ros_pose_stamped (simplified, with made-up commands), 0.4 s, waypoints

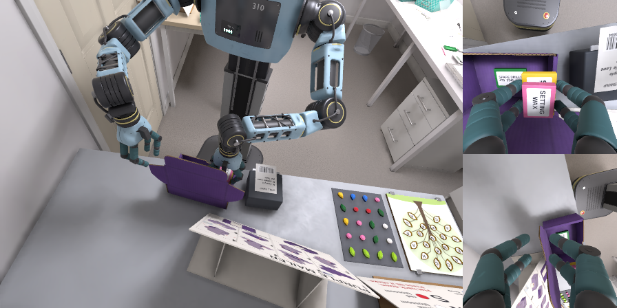R 560 -132 994, 4 17 -98, -98 19 0, 28, tips 19 -22 131, 19 22 131, -19 22 131, -19 -22 131. L 469 91 891, -1 1 -100, -7 100 1, 44, tips 18 29 131, 19 -31 131, -19 -31 131, -19 30 131. Base. Camera 880 176 1582, -58 -11 -81, -32 94 10
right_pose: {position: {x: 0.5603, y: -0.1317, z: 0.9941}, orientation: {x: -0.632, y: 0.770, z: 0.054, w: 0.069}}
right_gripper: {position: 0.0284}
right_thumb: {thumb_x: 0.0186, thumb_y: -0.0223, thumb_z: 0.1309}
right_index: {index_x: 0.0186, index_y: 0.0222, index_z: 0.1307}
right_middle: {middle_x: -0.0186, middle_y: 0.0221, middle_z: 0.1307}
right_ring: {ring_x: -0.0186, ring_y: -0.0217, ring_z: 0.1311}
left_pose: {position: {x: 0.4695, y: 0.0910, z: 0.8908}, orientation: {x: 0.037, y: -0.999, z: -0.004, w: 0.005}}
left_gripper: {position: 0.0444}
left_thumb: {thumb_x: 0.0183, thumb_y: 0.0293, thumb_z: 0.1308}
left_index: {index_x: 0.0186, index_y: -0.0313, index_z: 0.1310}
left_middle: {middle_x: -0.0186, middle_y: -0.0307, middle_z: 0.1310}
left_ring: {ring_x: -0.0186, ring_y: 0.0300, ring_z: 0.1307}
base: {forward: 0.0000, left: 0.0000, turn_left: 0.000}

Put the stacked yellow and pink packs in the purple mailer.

right_pose: {position: {x: 0.5601, y: -0.1312, z: 0.9942}, orientation: {x: -0.632, y: 0.770, z: 0.055, w: 0.069}}
right_gripper: {position: 0.0283}
right_thumb: {thumb_x: 0.0186, thumb_y: -0.0224, thumb_z: 0.1309}
right_index: {index_x: 0.0186, index_y: 0.0224, index_z: 0.1307}
right_middle: {middle_x: -0.0186, middle_y: 0.0223, middle_z: 0.1307}
right_ring: {ring_x: -0.0186, ring_y: -0.0221, ring_z: 0.1312}
left_pose: {position: {x: 0.4794, y: 0.0198, z: 0.8538}, orientation: {x: 0.041, y: -0.999, z: 0.001, w: 0.001}}
left_gripper: {position: 0.0295}
left_thumb: {thumb_x: 0.0183, thumb_y: 0.0171, thumb_z: 0.1281}
left_index: {index_x: 0.0186, index_y: -0.0114, index_z: 0.1260}
left_middle: {middle_x: -0.0186, middle_y: -0.0110, middle_z: 0.1263}
left_ring: {ring_x: -0.0186, ring_y: 0.0114, ring_z: 0.1259}
base: {forward: -0.0002, left: 0.0001, turn_left: 0.000}
